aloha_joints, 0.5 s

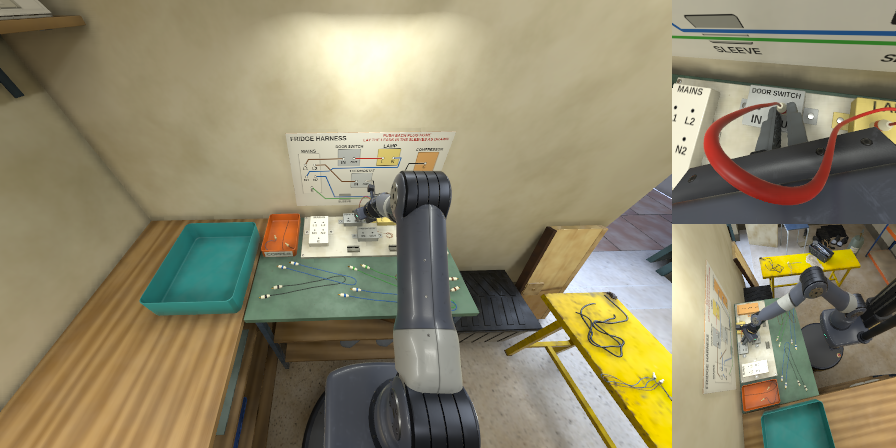R joints 1 60 67 50 23 -68, 740 53 62, 58 28 -76, 43 -90 0, 11. Torso joints 480. Base. Head 0 45. Camera 22 154 728, 71 0 -71, 0 -100 0
[0.019, 1.054, 1.173, 0.867, 0.397, -1.193, 0.10, 0.480, 0.000, 0.000, 0.000, 0.000, 0.786]

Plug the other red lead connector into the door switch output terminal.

[0.019, 1.070, 1.169, 0.877, 0.391, -1.206, 0.00, 0.480, 0.000, 0.000, 0.000, -0.003, 0.786]
